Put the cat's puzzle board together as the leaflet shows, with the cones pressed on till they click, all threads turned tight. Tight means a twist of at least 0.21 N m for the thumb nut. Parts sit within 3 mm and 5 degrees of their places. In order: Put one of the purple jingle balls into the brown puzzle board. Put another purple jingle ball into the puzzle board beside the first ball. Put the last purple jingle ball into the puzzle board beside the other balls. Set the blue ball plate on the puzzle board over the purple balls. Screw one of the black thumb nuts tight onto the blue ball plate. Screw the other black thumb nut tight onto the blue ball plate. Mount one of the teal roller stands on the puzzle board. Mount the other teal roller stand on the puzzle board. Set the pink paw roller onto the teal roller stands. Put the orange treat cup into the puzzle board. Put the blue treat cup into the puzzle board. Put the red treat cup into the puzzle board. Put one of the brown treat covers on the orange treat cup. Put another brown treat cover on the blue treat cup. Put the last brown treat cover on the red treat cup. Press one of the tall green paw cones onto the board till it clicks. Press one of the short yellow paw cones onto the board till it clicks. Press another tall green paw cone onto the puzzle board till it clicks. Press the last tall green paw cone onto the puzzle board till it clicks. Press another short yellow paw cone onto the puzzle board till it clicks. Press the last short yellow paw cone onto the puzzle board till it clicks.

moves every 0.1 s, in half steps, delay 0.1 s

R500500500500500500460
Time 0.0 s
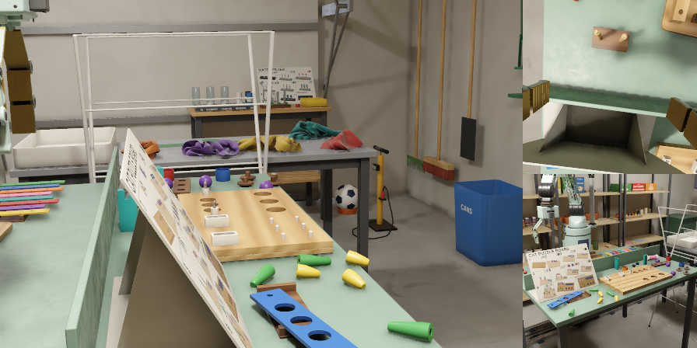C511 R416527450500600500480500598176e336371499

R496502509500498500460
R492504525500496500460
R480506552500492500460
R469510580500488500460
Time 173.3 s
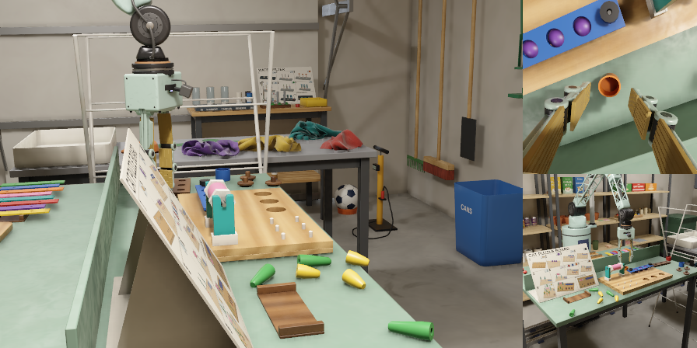C511 R439570586499600500469500405065e370391574

R504536502499500497500
R504548502
R500552500
R500548500
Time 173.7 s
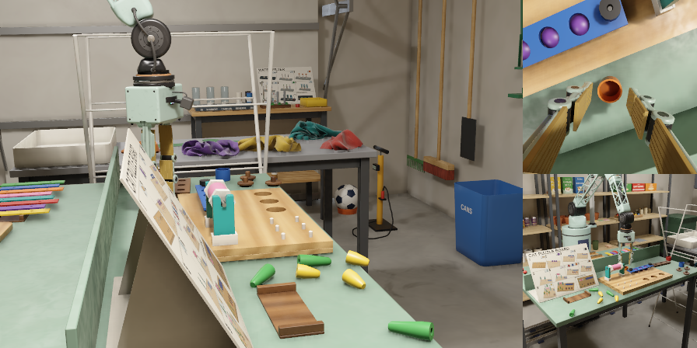C511 R439579586500600500469500405059e373395575

R498536499
R500526500
R502514501
hold
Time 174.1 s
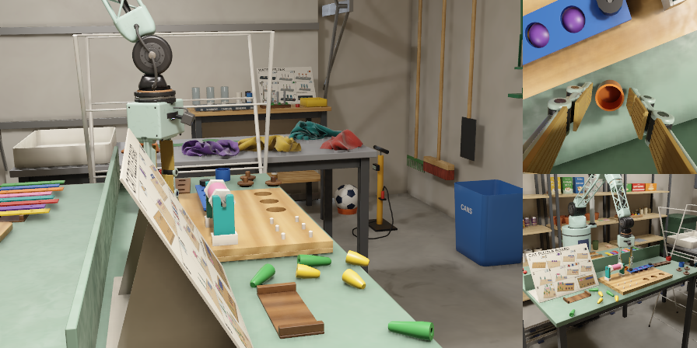C511 R440586586500600500469500405059e377401576

hold
R498500499500500500460
R498500499500500500460
R500500500500500500460
R500500500500500500460
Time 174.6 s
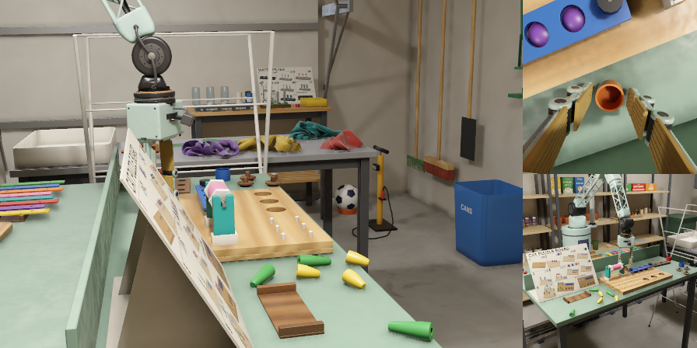C511 R439586586500600500469500405054e377401576

R500500500500500500460
R500500500500500500490
R500500500500500500490
R500500500500500500490
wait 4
R500484500
R501466503
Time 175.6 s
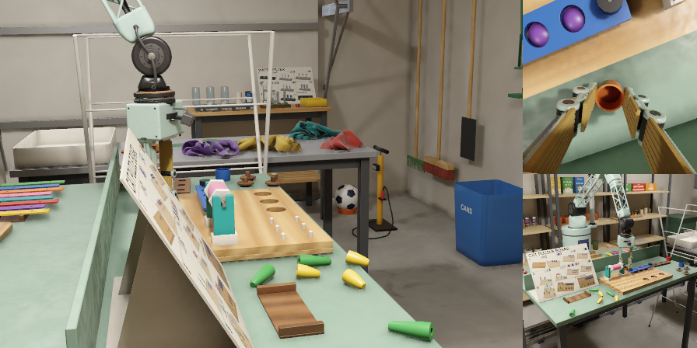C511 R439586586500600500469500405043e377401576

R511444509
R526434522499498502500
R548434540499494502500
R567442556499494502500
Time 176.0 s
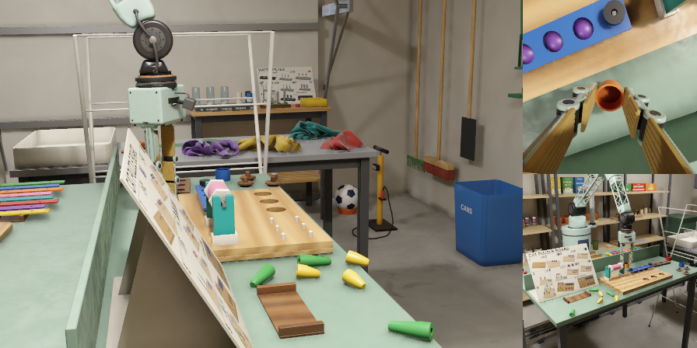C511 R442576588501600500469500405043e373396576

R579462566499494502500
R586480569501492498500
R589492572502492496500
R589498572502492496500
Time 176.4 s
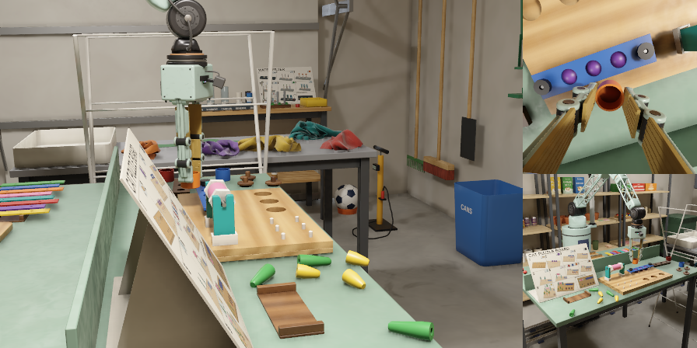C511 R458566600498600499474499403043e375400583

R589504572502492496500
R589508572502492494500
R591512573502492494500
R587520571502492494500
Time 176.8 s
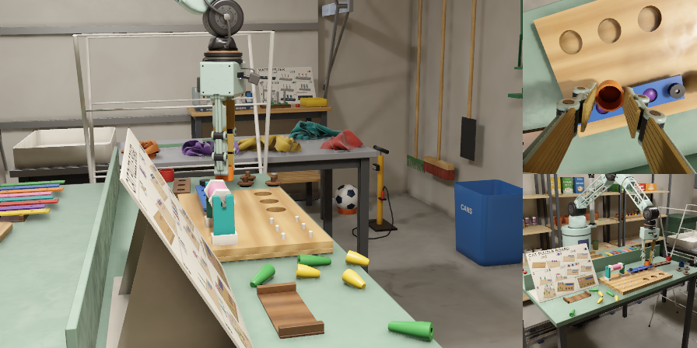C511 R477566614498600499480498402043e383416591

R583536567502492494500
R573550559502494494500
R549550538
R525542519
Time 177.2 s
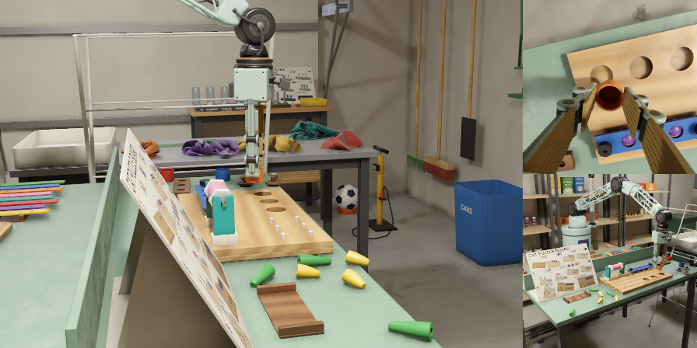C511 R494572627498600498485498401043e392439598

R508522506
hold
hold
hold
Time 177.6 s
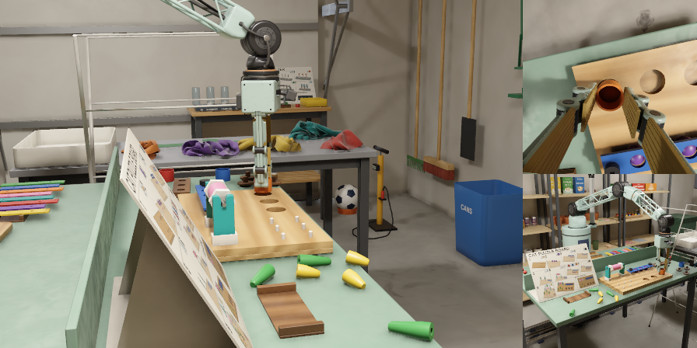C511 R497578630500600500485500401043e394444599

R499508502501498503500
R499512502
R501518503
R501518503
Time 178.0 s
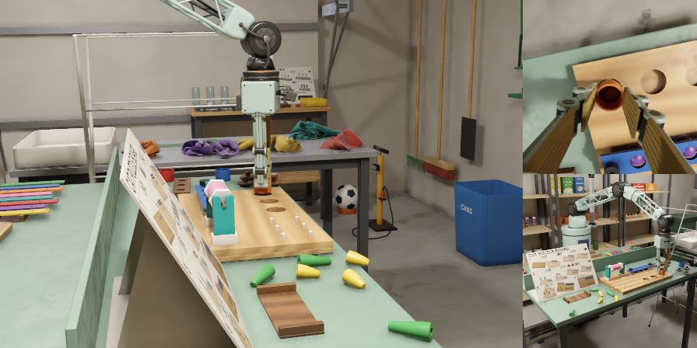C511 R497579630499600500486500401043e394445599

R500520500
R500518500
R500510500
hold
